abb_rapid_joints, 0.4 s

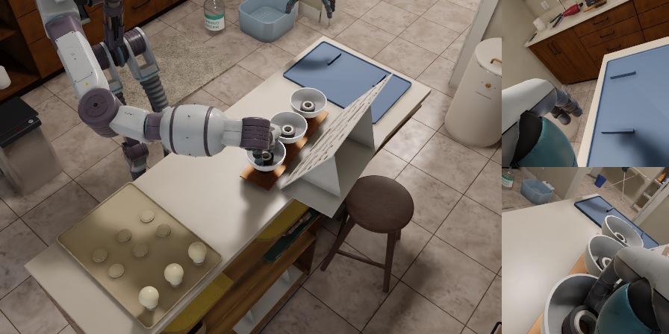R joints 94 13 -71 61 103 -83 -72, 782 89 89, 0 1 -100, -43 90 1, 33, tips 21 21 153, 22 95 155, 9 54 85. L joints 119 119 -95 137 55 -77 66, 382 612 195, 0 0 -100, -70 -71 0, 119, tips 22 22 148, 30 -138 149, 6 -138 150. Torso joints 491. Camera 1557 -551 1267, -50 38 -78, 60 80 0
T_ROB_R: MoveAbsJ [94.2,13.4,-70.6,61.1,103.3,-82.6,-72.3], vmax, fine, tool0;
T_ROB_R: g_MoveTo 32.7;
T_ROB_R: Set_thumb [20.6,21.3,152.8];
T_ROB_R: Set_index [21.5,94.7,154.7];
T_ROB_R: Set_middle [9.0,54.2,84.7];
T_ROB_L: MoveAbsJ [118.7,119.3,-94.8,137.1,55.2,-77.1,65.9], vmax, fine, tool0;
T_ROB_L: g_MoveTo 119.0;
T_ROB_L: Set_thumb [21.8,22.0,147.5];
T_ROB_L: Set_index [30.4,-137.9,148.7];
T_ROB_L: Set_middle [5.7,-138.0,149.7];
Set_torso [491.2];

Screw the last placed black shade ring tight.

T_ROB_R: MoveAbsJ [96.3,9.8,-72.5,54.1,106.6,-90.5,-85.7], vmax, fine, tool0;
T_ROB_R: g_MoveTo 29.1;
T_ROB_R: Set_thumb [21.3,22.3,153.8];
T_ROB_R: Set_index [21.7,91.7,154.8];
T_ROB_R: Set_middle [8.0,54.8,92.5];
T_ROB_L: MoveAbsJ [118.8,119.3,-94.5,137.6,55.3,-77.6,66.2], vmax, fine, tool0;
T_ROB_L: Set_thumb [21.3,22.5,147.1];
